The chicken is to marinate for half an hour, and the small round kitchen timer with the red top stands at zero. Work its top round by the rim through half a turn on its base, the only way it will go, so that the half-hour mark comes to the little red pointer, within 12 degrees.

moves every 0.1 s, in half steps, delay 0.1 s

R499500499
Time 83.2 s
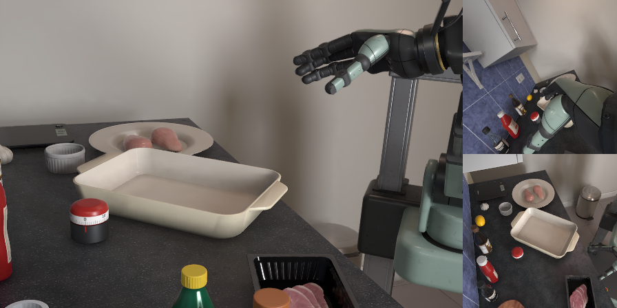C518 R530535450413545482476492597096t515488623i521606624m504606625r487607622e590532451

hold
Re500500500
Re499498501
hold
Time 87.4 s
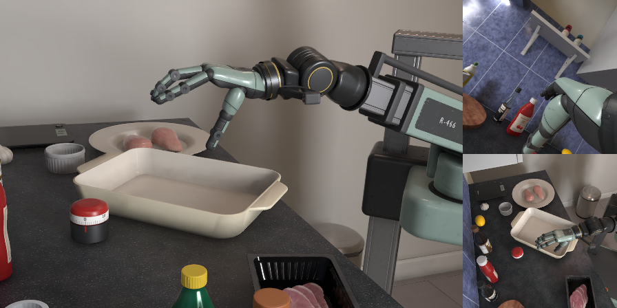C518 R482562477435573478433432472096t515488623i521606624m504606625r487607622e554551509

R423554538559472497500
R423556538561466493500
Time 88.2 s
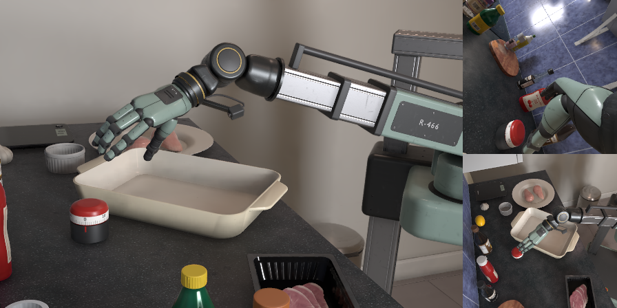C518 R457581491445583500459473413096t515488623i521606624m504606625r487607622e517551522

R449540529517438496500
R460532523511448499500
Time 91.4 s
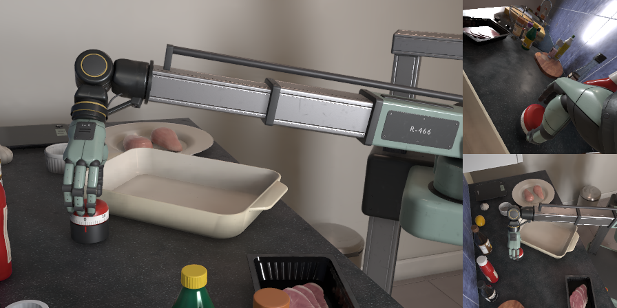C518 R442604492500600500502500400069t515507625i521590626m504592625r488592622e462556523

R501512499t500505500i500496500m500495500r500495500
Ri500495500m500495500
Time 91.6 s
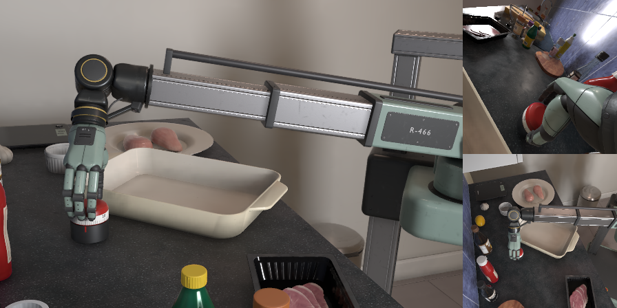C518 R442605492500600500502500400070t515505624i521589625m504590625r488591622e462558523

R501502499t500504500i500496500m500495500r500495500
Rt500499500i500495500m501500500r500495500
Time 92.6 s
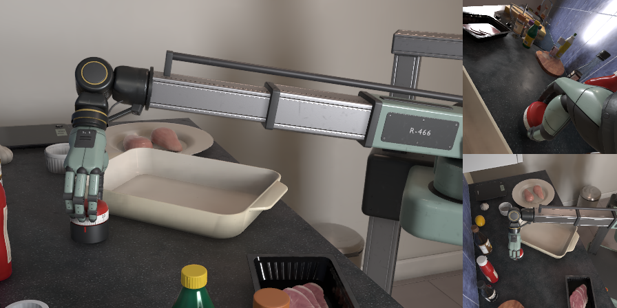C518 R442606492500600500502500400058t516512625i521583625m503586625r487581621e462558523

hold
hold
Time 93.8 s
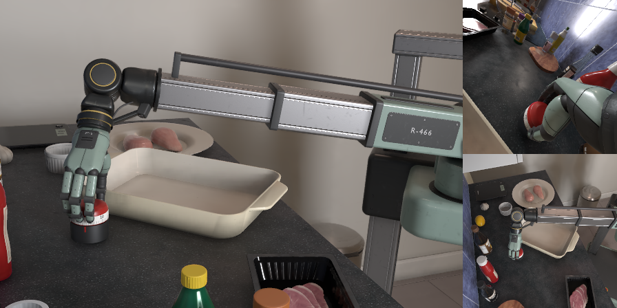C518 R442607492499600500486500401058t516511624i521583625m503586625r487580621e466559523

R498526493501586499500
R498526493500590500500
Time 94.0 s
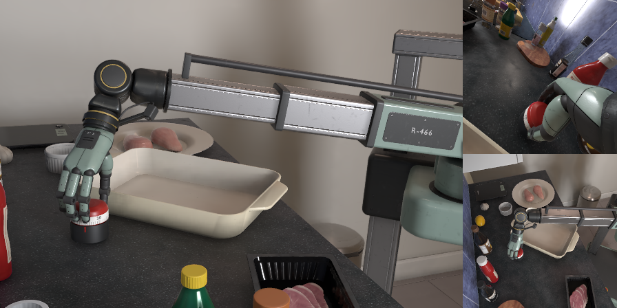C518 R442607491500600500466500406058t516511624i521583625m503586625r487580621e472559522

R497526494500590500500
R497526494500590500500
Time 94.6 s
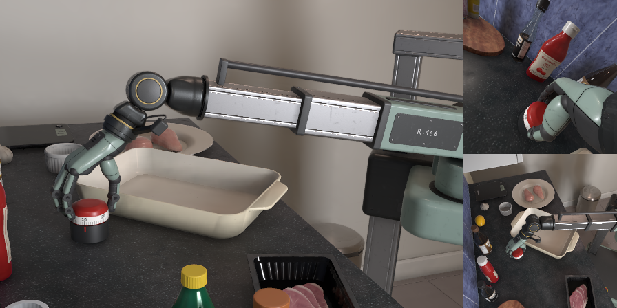C518 R441607490499600500410500456058t516512624i521583625m503586625r487580621e488560511

R494526497499592499500
R494526497501592499500
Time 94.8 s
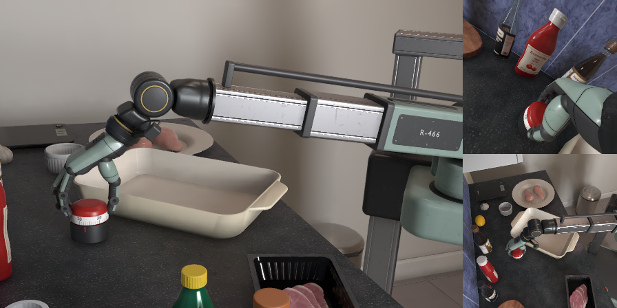C518 R440607490499600500402500481058t516512624i521583625m503586625r487580621e490560506

R494526497501590499500
R493526499501590499500
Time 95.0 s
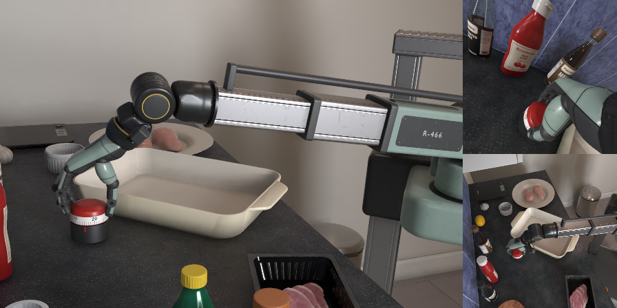C518 R440607490500600500400500507058t516512624i521583625m503586625r487580621e491560500

R493526499500592500500
R493526499500592500500
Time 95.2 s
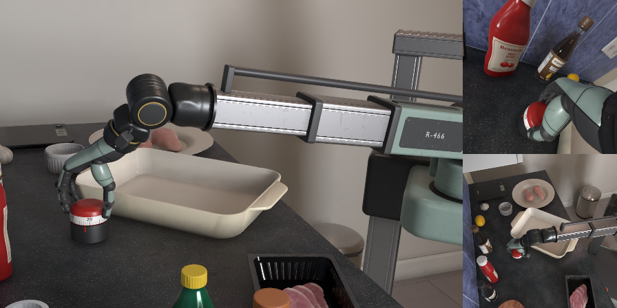C518 R440607490500600500405500532058t517511624i521583625m503586625r487580621e490560493

R494526500501592499500
R494526500501592499500
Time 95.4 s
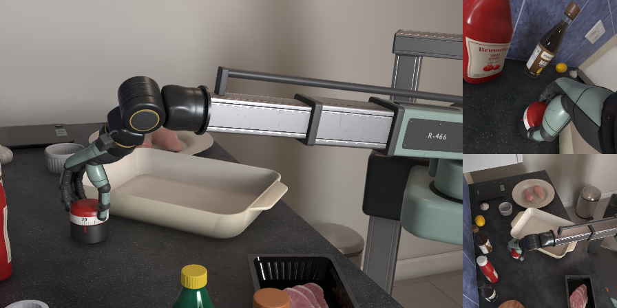C518 R439607490500600500417500555058t517511624i521583625m503586625r487580621e487560487

R494526500501592499500
R494526503501590499500
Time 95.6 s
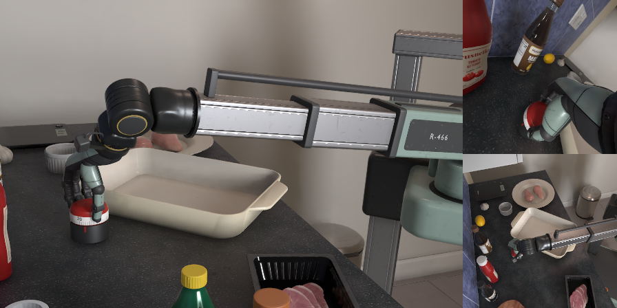C518 R439607491500600500433500575058t517511624i521583625m503586625r487580621e482559482

R496526502500582497500
R496526502500572497500
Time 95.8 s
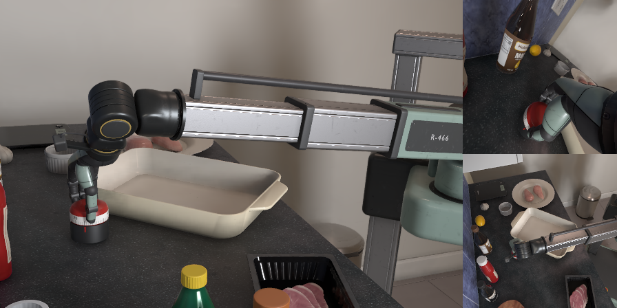C518 R438607491499600500455500589058t517511624i521583625m503586625r487580621e476559478

R496526502500560500500
R497526500501546499500
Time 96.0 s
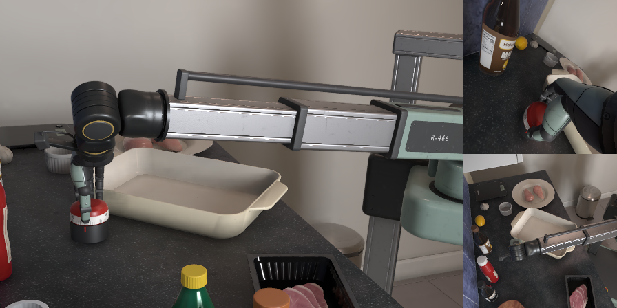C518 R438607491500600500475500597058t517511624i521583625m503585625r487580621e471559475

R497526500501534499500
R497526500500522497500
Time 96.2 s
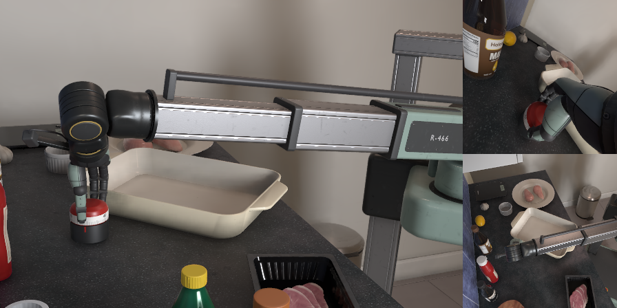C518 R438607492499600500490500599058t517511624i521583625m503585625r487580621e467559474

R499526499499514499500
hold
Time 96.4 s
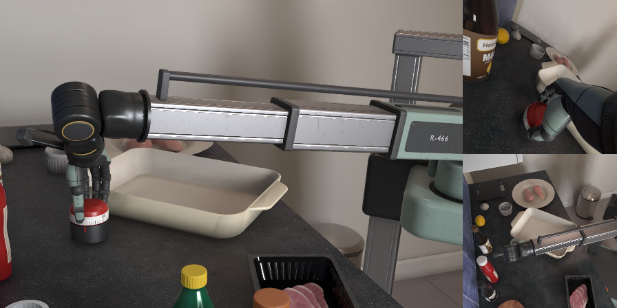C518 R438607492500600500497500600058t517511624i521583625m503585625r487580621e465559474

hold
hold
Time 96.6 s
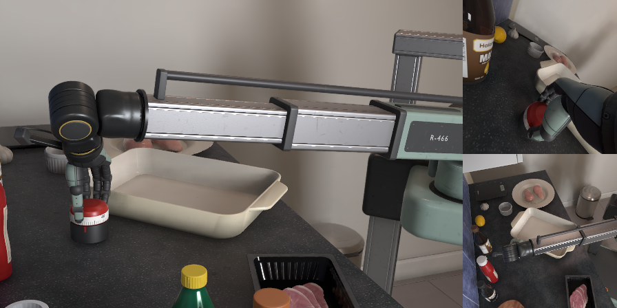C518 R438607492500600500500500600058t517511624i521583625m503585625r487580621e464559474

R497514497t501533493i499481498m501489499r500496500
R499504499t500511499i500494500m500496500r500499500
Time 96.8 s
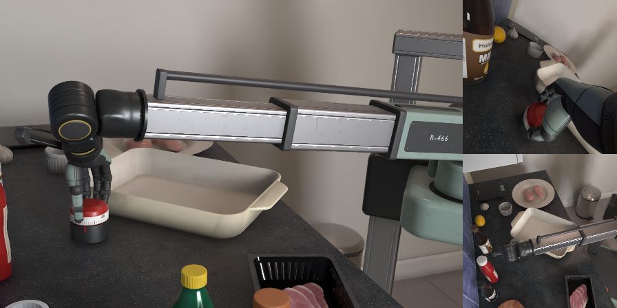C518 R438607492500600500500500600058t517511624i521583625m503585625r487580621e464559474

R499500499t500499500i500501500m500500501r500501500
R499498499m500501500
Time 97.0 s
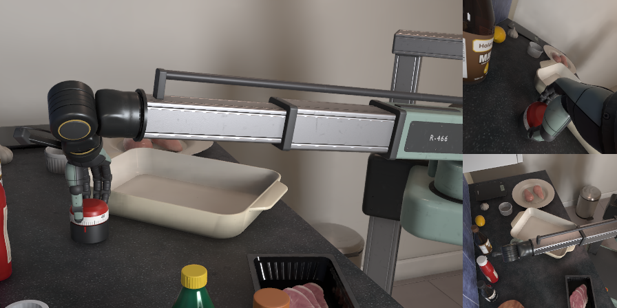C518 R438607492500600500500500600059t517511624i521583625m503586625r487580621e464559474

Ri500501500r500501500
R500496497t501500500m500501500r500501500
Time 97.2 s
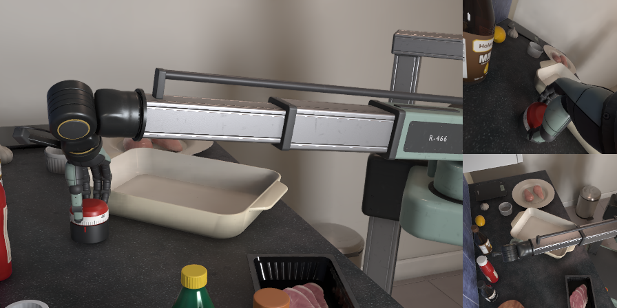C518 R438606492500600500500500600062t517509624i521585625m503587626r487581621e464558474

R501488499500496506500t500498500i500503500m500503500r500503500
R504476498499492513500t500494500i500507500m500507500r500507500
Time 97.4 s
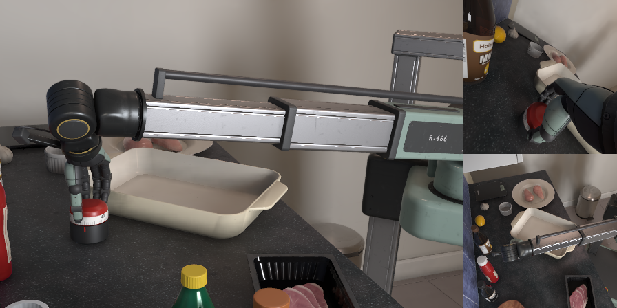C518 R438606492500600500500500600063t517508624i521585625m503587625r487581621e464558474

R510456501500484524500t499490500i500510500m501509500r500510500
R517442502499478534500t499490500i500510500m501510500r500512500
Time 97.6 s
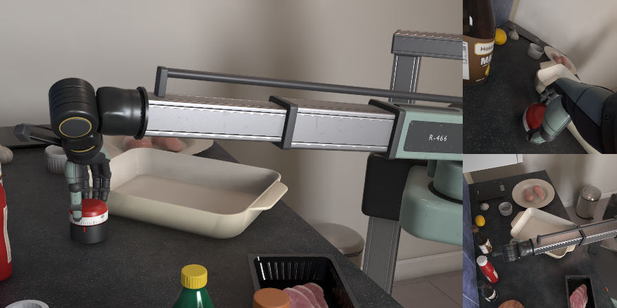C518 R438605492498600500499500600068t517507624i521588625m503590625r487584621e466557474

R531430504498472541500t499491500i500509500m501510500r500511500
R545428503497468548500t499495500m500506500
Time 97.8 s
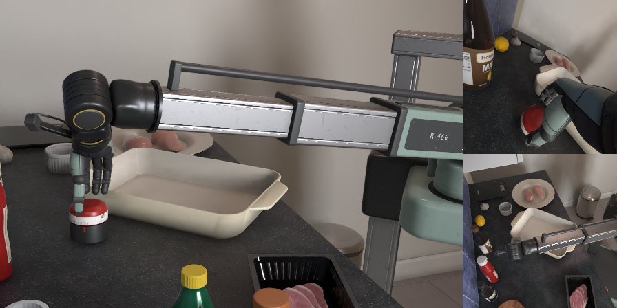C518 R438601492489599499493500600082t516499624i522595626m504597626r487592621e472554475

R564434507497466551500i499501500m500502500
R575446509497466551500i499498500m500499500r501502500
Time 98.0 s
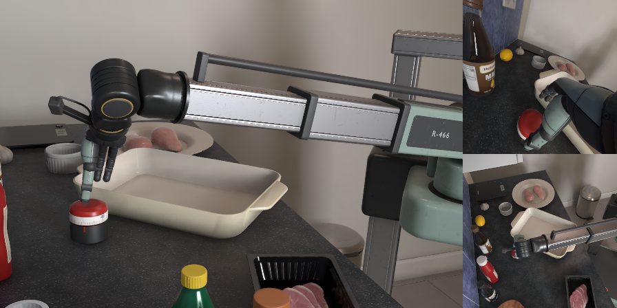C518 R441595492477597497484500599092t516495624i522601625m504602626r487598621e483550477

R579462514497470548500m500498500
R574474513496472543500m500497500
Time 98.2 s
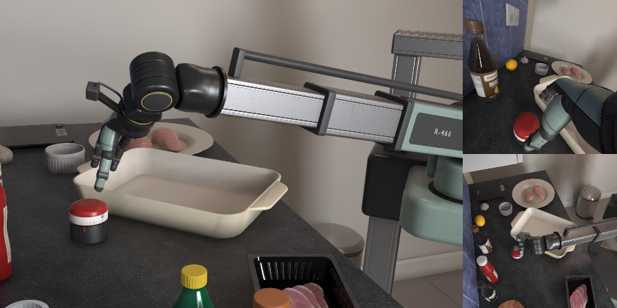C518 R446589493463593493475497597091t515494624i521599626m504602626r487599621e497549481

R560484511499478534500
R546490509498484526500
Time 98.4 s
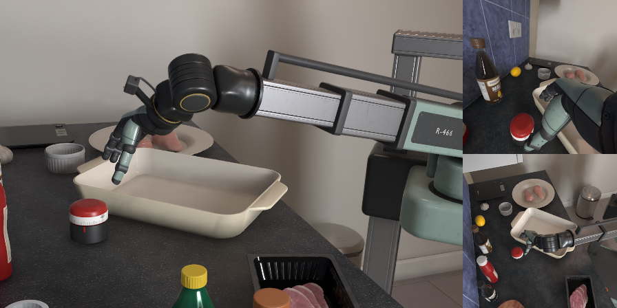C518 R452587494452587488467495594090t515494624i521599626m504601626r488600621e510551486

R527496506499490516500
hold
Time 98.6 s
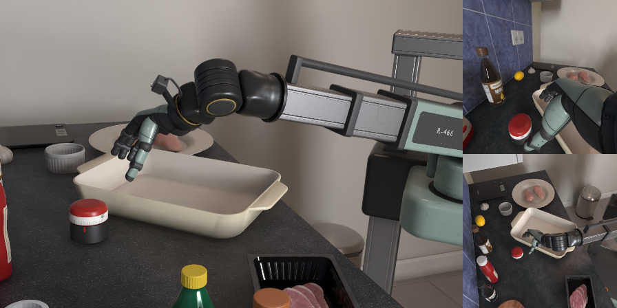C518 R457585495446583485462492592090t515494624i521599626m504599626r488600621e519553489

hold
hold
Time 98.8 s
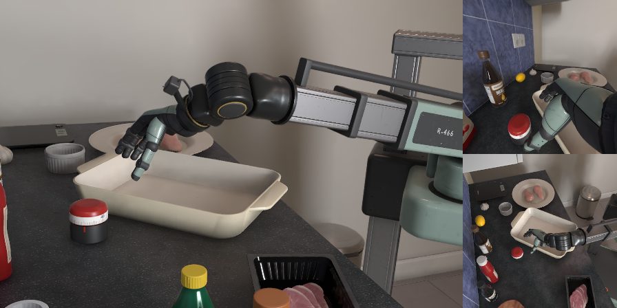C518 R458585495444581484461491591090t515494624i521599626m504599626r488600621e522554490

hold
hold
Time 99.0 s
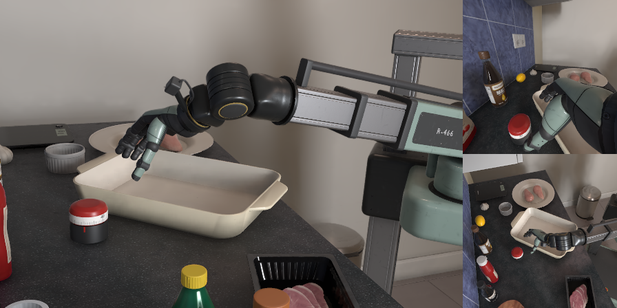C518 R458585495443581484461491591090t515494624i521599626m504599626r488600621e522554490

hold
R499500501
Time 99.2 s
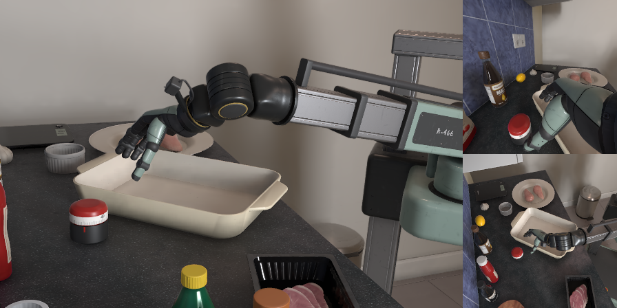C518 R458585495443581484461491591090t515494624i521599626m504599626r488600621e522554490

hold
hold
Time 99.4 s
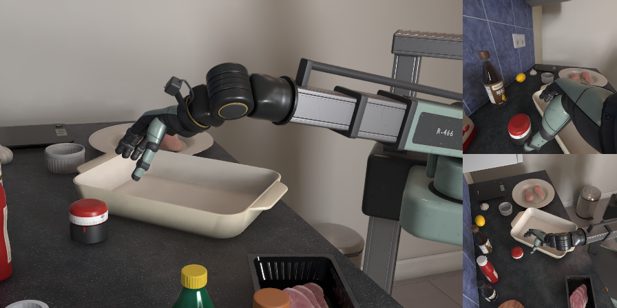C518 R458585495443581484461491591090t515494624i521599626m504599626r488600621e522554490

hold
hold
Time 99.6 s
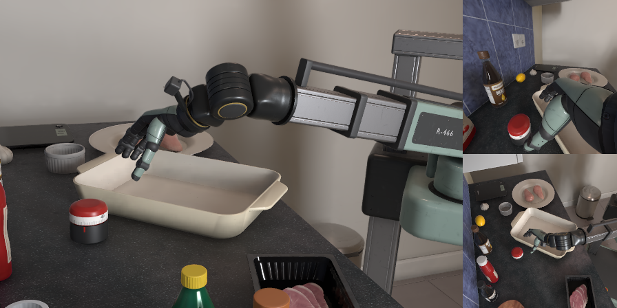C518 R458585495443581484461491591090t515494624i521599626m504599626r488600621e522554491

hold
hold
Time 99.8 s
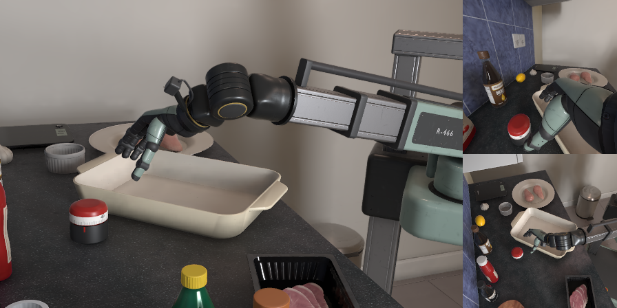C518 R458585495443581484461491591090t515494624i521599626m504599626r488600621e522554491

hold
hold
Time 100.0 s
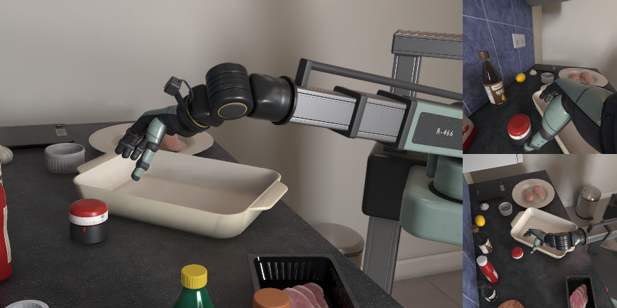C518 R458585495443581484461491591090t515494624i521599626m504599626r488600621e522554491

hold
hold
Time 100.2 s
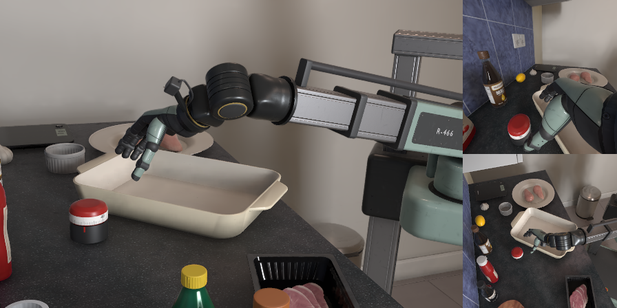C518 R458585495443581484461491591090t515494624i521599626m504599626r488600621e522554491

hold
hold
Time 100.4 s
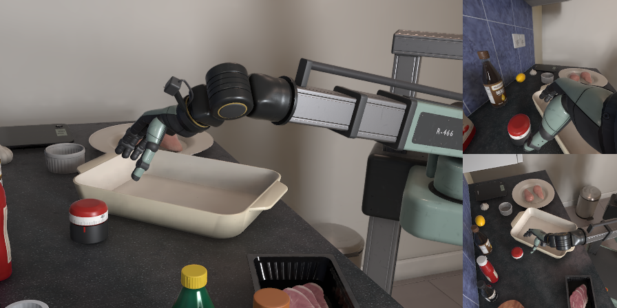C518 R458585495443581484461491591090t515494624i521599626m504599626r488600621e522554491

hold
hold
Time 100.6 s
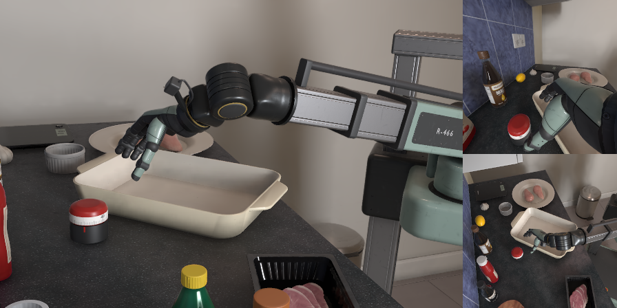C518 R458585495443581484461491591090t515494624i521599626m504599626r488600621e522554491

hold
hold
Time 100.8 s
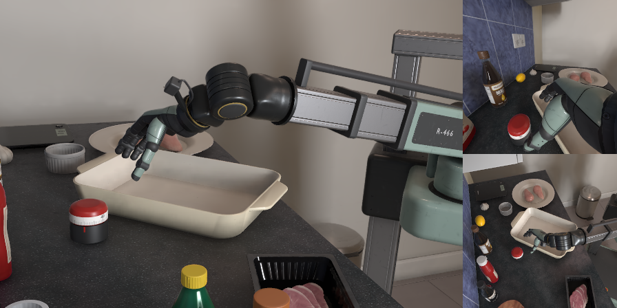C518 R458585495443581484461491591090t515494624i521599626m504599626r488600621e522554491

done
